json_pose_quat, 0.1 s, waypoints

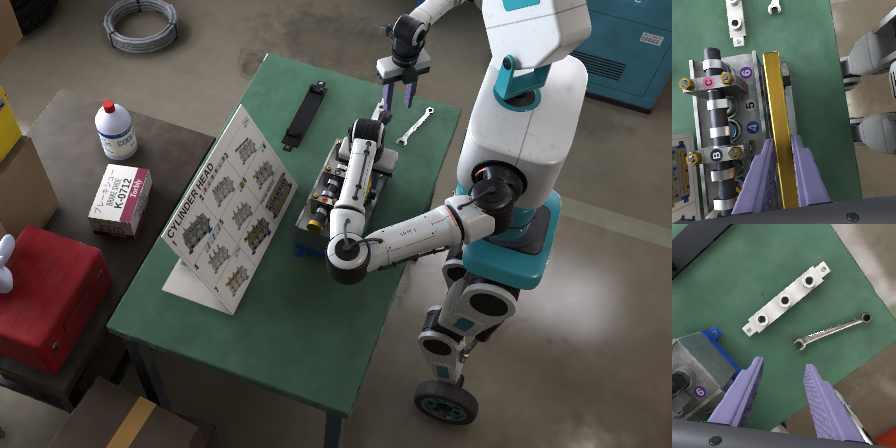R 356 -181 972, 0 0 -100, -73 -68 0, 50. L 344 86 971, 0 -25 -97, -100 -1 0, 19. Base. Camera 78 1233 2517, 16 -54 -83, -94 -34 4
{"right": {"position": [0.356, -0.181, 0.972], "rotation": [0.001, -0.917, 0.399, 0.002], "gripper": 0.050}, "left": {"position": [0.344, 0.086, 0.971], "rotation": [0.088, 0.704, -0.699, 0.086], "gripper": 0.019}, "base": [0.000, 0.000, 0.000]}

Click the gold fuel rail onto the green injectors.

{"right": {"position": [0.356, -0.181, 0.973], "rotation": [0.000, -0.917, 0.398, 0.003]}, "left": {"position": [0.344, 0.086, 0.956], "rotation": [0.088, 0.706, -0.698, 0.084], "gripper": 0.000}}
